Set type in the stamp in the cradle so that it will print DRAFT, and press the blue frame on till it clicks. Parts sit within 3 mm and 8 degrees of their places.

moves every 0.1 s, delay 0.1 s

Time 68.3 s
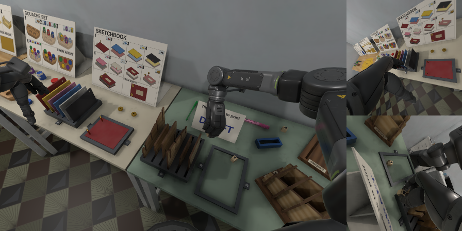C548 R539633348475597497514501401003t515535624i516561625m507544568r490540560l479540554e591558320 L404586336500600500521500402096t515512623i521394624m504394625r487393622l472396602e371570251

R517446461499494500500t501510497m500500497r500501497l500500498
R522452453499493500500
R526460448499491500500m500500497l500501498
R531468444499490500500
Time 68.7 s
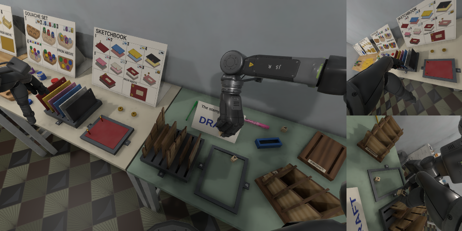C548 R545616334475597495522501402003t515535624i515561625m507544566r490541558l479540553e602550314 L404586336500600500521500402096t515512623i521394624m504394625r487393622l472396602e371570251

R534475443499490500500m500501498r500501499l500501499
R537480443499489500500
R540485444499489500500
R544489445499488500500r499501499l500501499
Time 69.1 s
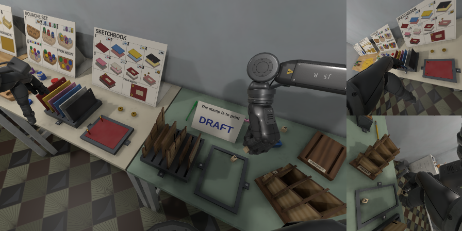C548 R559606312476597492536501407003t515535624i515561625m507545563r490542557l478541551e618547299 L404586337500600500521500402096t515512623i521394624m504394625r487393622l472396602e371570252

R547493447499488500500
R550496450499488499500
R542498460498490499500
R529499474498493500500
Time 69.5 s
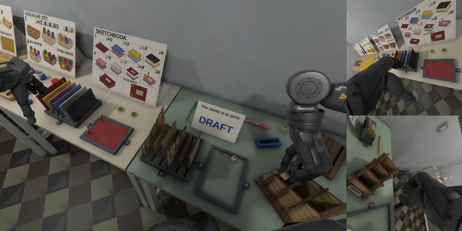C548 R579604290477597488551501414003t515535624i515561625m507545563r490542556l478542551e633550270 L404586337500600500521500402096t515512623i521394624m504394625r487393622l472396602e370570252

R516500486499496500500
R512500491499497499500e503493484 Le499500500
R516500489499497499500e502488481
R524501484499495499500e503481472
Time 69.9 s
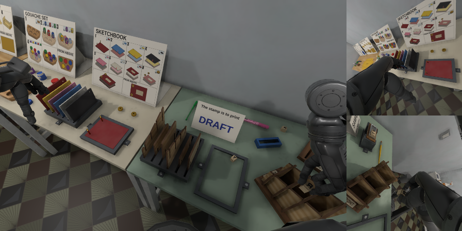C548 R585604285478596486555500416003t515535624i515561625m507545563r490542556l478542551e635549262 L404586337500600500521500402096t515512623i521394624m504394625r487393622l472396602e371569252

R541502475500492499500e504470450
R553504469500489500500e498457440
R560506468500488500500e490443439
R563508470500488499500e481435453
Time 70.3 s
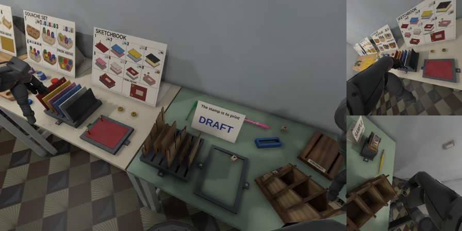C548 R601606276479596483564500423003t515535624i515561625m507545563r490542556l478542551e636539247 L404585337500600500521500402096t515512623i521394624m504394625r487393622l472396602e370569252

R564509476500488499500e479443465
R566510480500488499500
R566512484500489499500
R568514486500489499500
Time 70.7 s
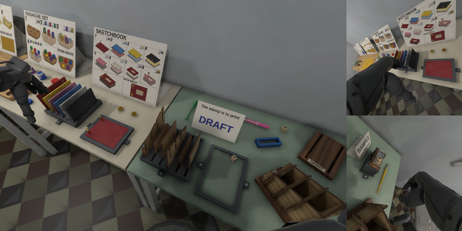C548 R630610265483596480576500435003t515535624i515561625m507545563r490542556l478542551e628516230 L404585337500600500521500402096t515512623i521394624m504394625r487393622l472396602e371569252

R567516489500489499500
R567517491500490499500e501504497
R562519494501491499500e505510501
R555519497501492500500e507513505
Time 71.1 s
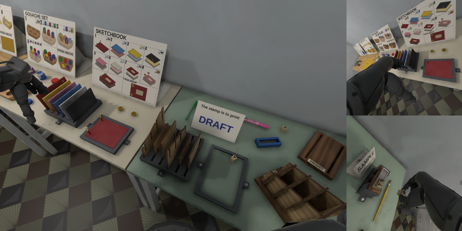C548 R656616261486596478585500447003t515535624i515561625m507545563r490542556l478542551e627516229 L404585337500600500521500402096t515512623i521394624m504394625r487393622l472396602e370569252

R541517499500494499500e507512508
R526515501500496499500
R512510502
hold
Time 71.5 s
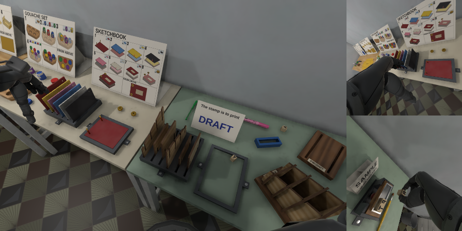C548 R668622261487596477588500452003t515535624i515561625m507545563r490542556l478542551e629520231 L404585337500600500521500402096t515512623i521394624m504394625r487393622l472396602e370569252

hold
hold
hold
hold
R498500502
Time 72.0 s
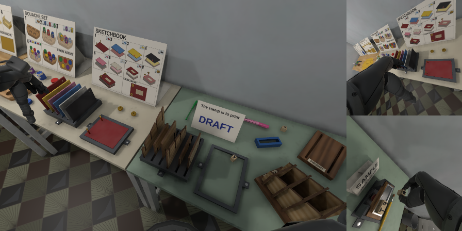C548 R668622261488597477588500452003t515535624i515561625m507545563r490542556l478542551e629520232 L404585337500600500521500402096t515512623i521394624m504394625r487393622l472396602e370569252

hold
R498499502
hold
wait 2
R502499507500499500500
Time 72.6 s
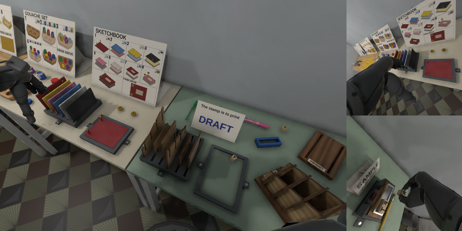C548 R668622261488597477588500452003t515535624i515561625m507545563r490542556l478542551e629521232 L404585337500600500521500402096t515512623i521394624m504394625r487393622l472396602e370569252

R505499513
R506501516500499500500
R505503515500499500500
R502506509
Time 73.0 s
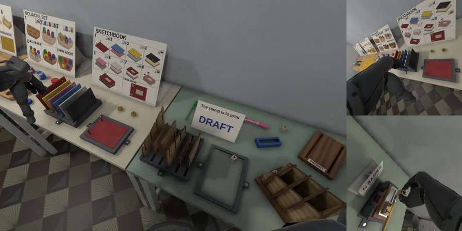C548 R670623266488597477588500453003t515535624i515561625m507545563r490542556l478542551e631523236 L404585337500600500521500402096t515512623i521394624m504394625r487393622l472396602e370569252

R501509504
R499511500
R499511501
R499509501
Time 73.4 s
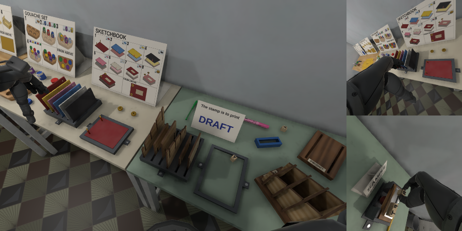C548 R671627267488597477589500454003t515535624i515561625m507545563r490542556l478542551e632525238 L404585337500600500521500402096t515512623i521394624m504394625r487393622l472396602e370569252

R499508501
R499506500
R499505500
hold
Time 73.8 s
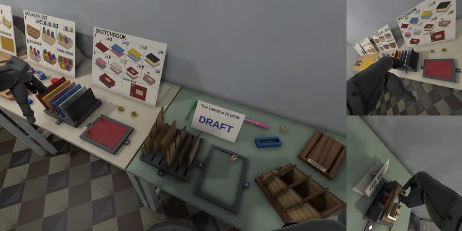C548 R671631267488597477589500454003t515535624i516561625m507545563r490542556l478542551e633527240 L404585337500600500521500402096t515512623i521394624m504394625r487393622l472396602e370569252

hold
hold
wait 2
Rt501505499i501495499
Rt500499500i500499500
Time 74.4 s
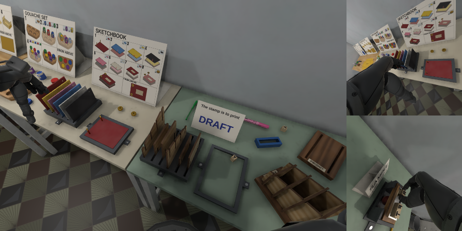C548 R671631267488597477589500454003t515535624i516561625m507545563r490542556l478542551e633527240 L404585337500600500521500402096t515512623i521394624m504394625r487393622l472396602e370569252

Ri500501500
Rt500499500i500502500
Rt500499500i500503500
Rt500498500i499504500
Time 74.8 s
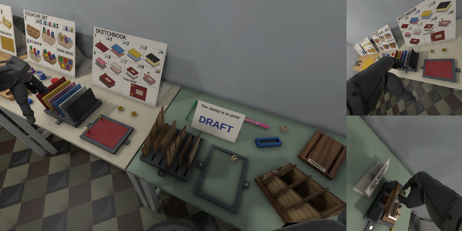C548 R671631267488597477589500454006t515532625i516561625m507545563r490542556l478542551e633527240 L404585337500600500521500402096t515512623i521394624m504394625r487393622l472396602e370569252

Rt500497499i499505500
Ri499505500
Rt500499500i499506501
hold
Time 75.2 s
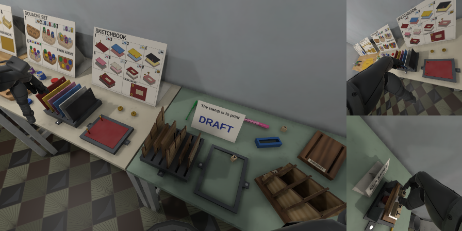C548 R671631267488597477589500454009t515530624i515563624m507545563r490542556l478542551e633527240 L404585337500600500521500402096t515512623i521394624m504394625r487393622l472396602e370569252

R500492501t500493500i499513501m500499504r500498503l500499501
R499480501t500491500i499515501r500498506l501498505
R496465505500499500500t500494500i500514501m500498505r500499505l500498504e494486483
R489454512500496500500i501500500m500500506r500500503l501498506e491482479
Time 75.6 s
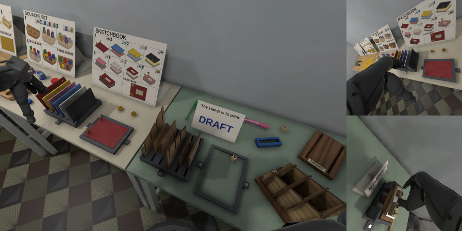C548 R670627267488597477589500454022t515523624i514576625m507544567r490540560l478540554e632525239 L404585337500600500521500402096t515512623i521394624m504394625r487393622l472396602e370569252

R479450523501493500500i500494500m499500506r500500502e491483484
R468454535501490499500r500500502l501500504e493487493
R460461545501487499500m500500502r500500502e498494502
R455471551502485500500r500500502e503502511
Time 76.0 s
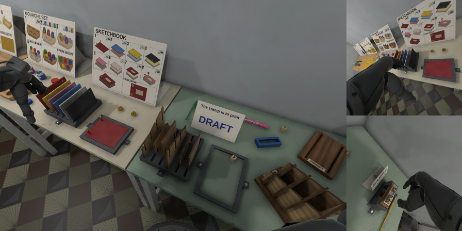C548 R662608278491597477593500463021t515522624i515572625m506543573r490540563l479539559e629519233 L404585337500600500521500402096t515512623i521394624m504394625r487393622l472396602e370569252

R452479553502484500500i500499500r500500502e507509518
R450486554502484500500r500500502
R448490553502483500500m500500501
R447494552503483500500
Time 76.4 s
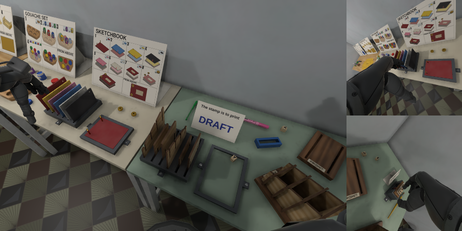C548 R644601298497598478599499484020t515522624i515572625m507543573r490540566l479539560e631522239 L404585337500600500521500402096t515512623i521394624m504394625r487393622l472396602e370569252

R445498551503483500500
R445502549503483501500
R443505548503482501500
R442508545503482501500
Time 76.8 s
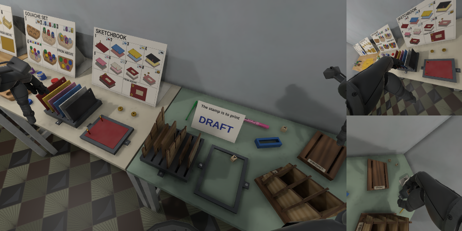C548 R620601320502598482599500510020t515522624i515572625m507543574r490540566l479539560e635539260 L404585337500600500521500402096t515512623i521394624m504394625r487393622l472396602e370569252

R446510538504484501500
R455511529503487501500e490540538
R461510522503489501500e488523532
R456514520503488501500e486518533
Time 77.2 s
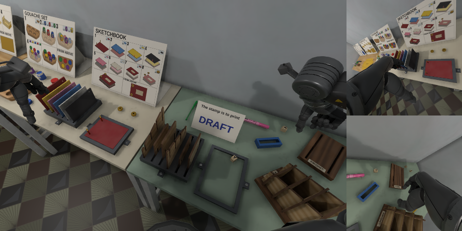C548 R602605332504599487596500529020t515522624i515571625m507543574r490540566l479539560e631556276 L404585337500600500521500402096t515512623i521394624m504394625r487393622l472396602e370569252

R446522519504485501500e481521537
R440531511505484502500
R440536501505485503500
R445542486505488503500
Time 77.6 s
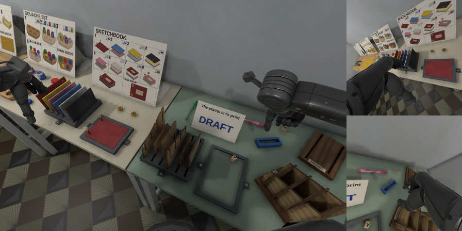C548 R583614338504600492589500546020t515522624i515571625m507543574r490540566l479539560e626562287 L404585337500600500521500402096t515512623i521394624m504394625r487393622l472396602e371569252

R453545474505491503500e483526515
R463547465504494503500e486523509
R473544464503496503500e488517507
R483536472502498502500e491514504
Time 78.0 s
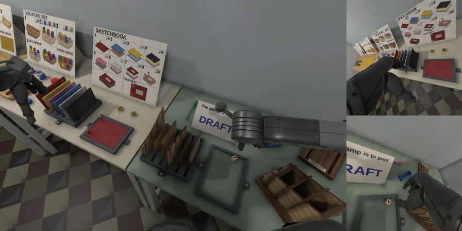C548 R564634326501600499583500556020t515522624i515571625m507543574r490540566l479539560e618575294 L404585337500600500521500402096t515512623i521394624m504394625r487393622l472396602e371569252

R492527482
R497515492
R499506497
hold
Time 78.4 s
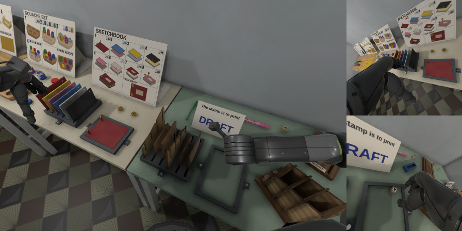C548 R562642322500600500582500557020t515522624i515571625m507543574r490540566l479539560e616578294 L404585337500600500521500402096t515512623i521394624m504394625r487393622l472396602e371569252

hold
R501499500
R501500503i500499500
R500502510500501500500t501504499i501495499m500501499r500500499l500500499
R498506515500502500500t500501500i500498500m500501500r501500500l500499500
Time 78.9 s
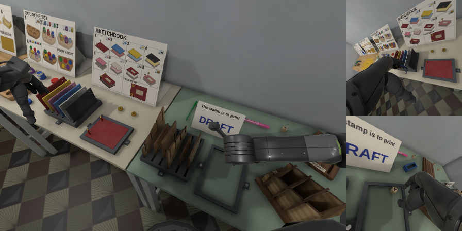C548 R562642323500600500582500557020t515522624i515571625m507543574r490540566l479539560e616578294 L404585337500600500521500402096t515512623i521394624m504394625r487393622l472396602e371569252

R498512514t500501500i500498500r501500500
R499517510t500505499i500495499m500500499r500500499l500500499
R500519505t500499500i500499500m500500501r499500500l501500500
R500515502t500503500i500496500m499500500
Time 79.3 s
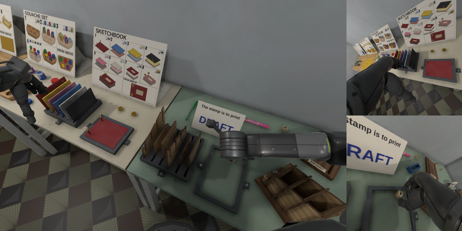C548 R561647327500600499583500555014t515526623i515566625m507544573r490540565l479539559e614580296 L404586337500600500521500402096t515512623i521394624m504394625r487393622l472396602e371569252

R501508500t500498501i500501501m500500501r500500501l500500501
R500503500t500503501i500496501
Rt500503500i500496500
Rt500505500i500495500
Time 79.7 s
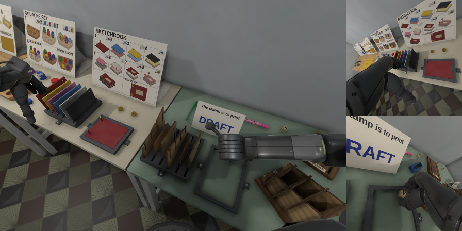C548 R561650328501600500583500555013t515527624i515565626m507544574r490540566l479539560e613581296 L404585337500600500521500402096t515512623i521394624m504394625r487393622l472396602e371569252

Rt500505500i501493500
hold
Rt500501500i501496499
Rt500505498i501492497m500500499r500500499l500500499
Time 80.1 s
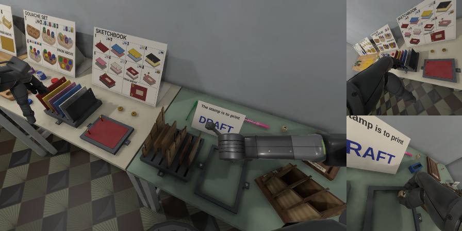C548 R561650328501600500584499555008t515530625i515562627m507544574r490540566l478539560e613581296 L404585337500600500521500402096t515512623i521394624m504394625r487393622l472396602e371569252

R500501499t501510497i502489496m500500497r500500497l501500497
R502494499500501501500t501512497i502488496
R506485502500503501500t501512497m500500497r500500497l501501497
R519480508500508500500m500500497r500500497l501501497
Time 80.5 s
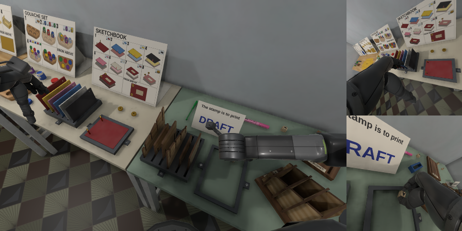C548 R562648328500600500584500554007t515530624i516560626m507544571r490540563l479539557e614580296 L404585337500600500521500402096t515512623i521394624m504394625r487393622l472396602e371569252

R534481515500514500500m500500497r500500497
R549483520500520500500m500500497r500500497l500500498
R557484522500524500500
R563484521500528500500m500500497r500501497l500500498
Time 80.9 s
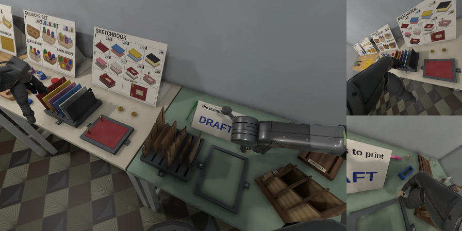C548 R576642334500600500593500536007t515530624i516560626m507544568r490540560l479540554e619574293 L404585337500600500521500402096t515512623i521394624m504394625r487393622l472396602e371569252

R564483519500530500500
R563484514500531500500m500500497l500501498
R562485509500532499500m500500497r499501499
R561485503500534499500
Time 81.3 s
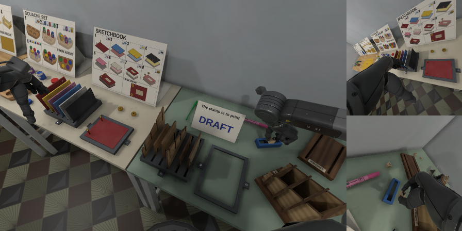C548 R601636341499600500600501495007t515530624i516560626m507544565r490541557l479540552e625567287 L404585337500600500521500402096t515512623i521394624m504394625r487393622l472396602e371569252

R561484498500535499500
R559485490500537500500t502512497m500501499r500501499l500501499
R556486484500537500500
R552486475500538499500
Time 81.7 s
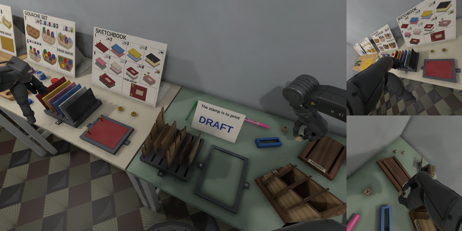C548 R627630339499600500582500443007t516531624i516560626m507545562r490542556l478542551e628561281 L404585337500600500521500402096t515512623i521394624m504394625r487393622l472396602e370569252

R547486468500538499500
R542486460500538499500
R538487454500538500500
R531489449500536500500
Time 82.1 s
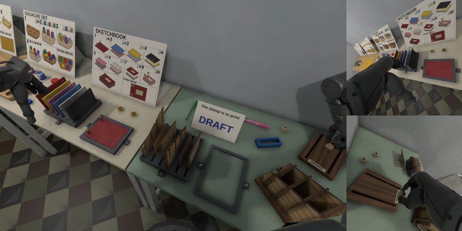C548 R643626326500600500549500413007t516531624i516560626m507545562r490542556l478542551e631557276 L404585337500600500521500402096t515512623i521394624m504394625r487393622l472396602e370569252

R527489444500535500500
R522490439499534500500
R517491437500532500500e506470462
R512493435500530500500e503470460
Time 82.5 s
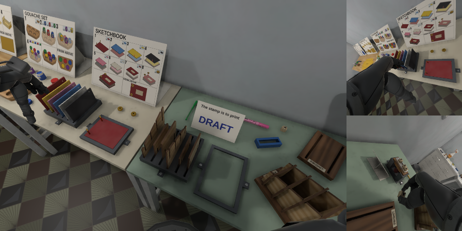C548 R654622301501600500497500400007t516531624i516560626m507545562r490542556l478542551e635543259 L404585337500600500521500402096t515512623i521394624m504394625r487393622l472396602e370569252

R509494435500529500500
R506496437499526500500
R504498442500523501500
R501502456500517501500
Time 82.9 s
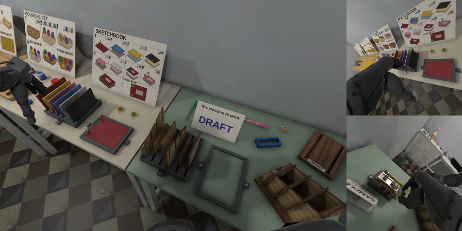C548 R657621277501600500462500408007t516531624i516560626m507545562r490542556l478542551e634532245 L404585337500600500521500402096t515512623i521394624m504394625r487393622l472396602e370569252

R500504470500512500500
R499503486
R499501495
hold
